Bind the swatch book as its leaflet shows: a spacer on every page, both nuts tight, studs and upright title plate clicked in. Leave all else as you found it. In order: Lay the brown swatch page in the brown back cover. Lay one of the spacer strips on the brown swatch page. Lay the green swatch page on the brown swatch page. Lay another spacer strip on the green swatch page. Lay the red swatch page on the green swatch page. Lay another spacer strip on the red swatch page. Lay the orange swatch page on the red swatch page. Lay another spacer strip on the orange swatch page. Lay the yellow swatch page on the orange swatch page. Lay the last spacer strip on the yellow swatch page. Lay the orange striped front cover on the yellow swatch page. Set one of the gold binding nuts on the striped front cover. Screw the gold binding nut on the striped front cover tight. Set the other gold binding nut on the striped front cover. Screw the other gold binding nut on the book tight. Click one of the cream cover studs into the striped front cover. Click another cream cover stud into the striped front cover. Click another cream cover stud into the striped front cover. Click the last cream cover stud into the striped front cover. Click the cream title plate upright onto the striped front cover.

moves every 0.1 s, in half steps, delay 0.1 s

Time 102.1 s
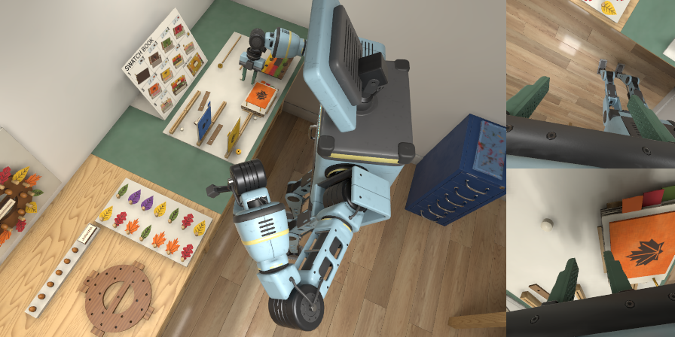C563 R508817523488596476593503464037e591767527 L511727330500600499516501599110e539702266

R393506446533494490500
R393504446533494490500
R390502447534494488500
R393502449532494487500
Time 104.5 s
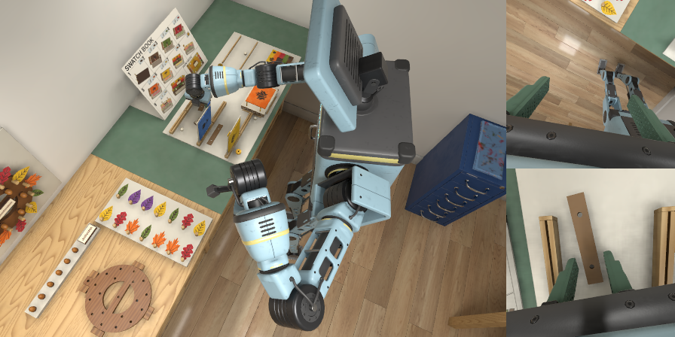C563 R460828497507597525596500473037e532759484 L511727330500600499516501599110e539702265

hold
hold
hold
hold
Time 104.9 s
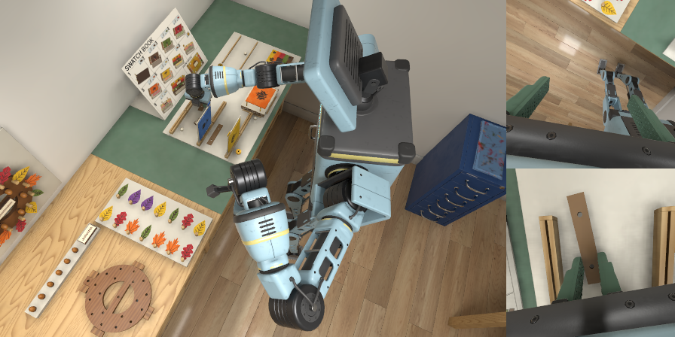C563 R460828497507597525596500474021e532759484 L511727330500600499516501599110e539702265

hold
R506474505499494502500
R515450514499486502500
R534452531497474500500
R553470543494462501500
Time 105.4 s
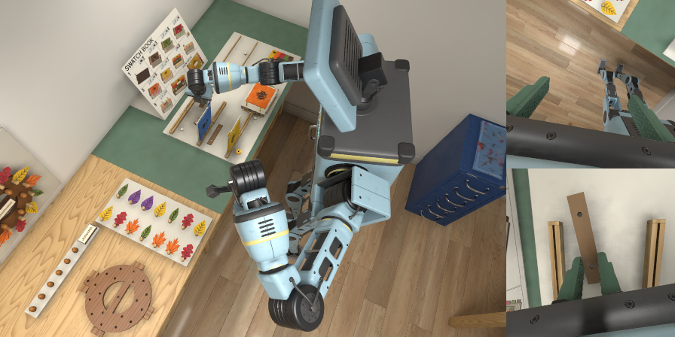C563 R463820500503597525599501484021e538762495 L511727330500600499516501599110e539702265

R567478551494452501500
R583476556494442501500
R602474554494434498500
R615474544496432495500
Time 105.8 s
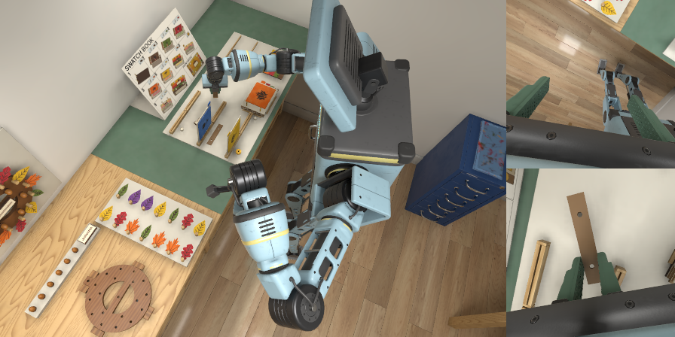C563 R478816510494598521598502519021e554765511 L511727330500600499516501599110e539702265

R618472529499434494500
R624472516502436494500
R624474501503438492500
R623480483504442495500
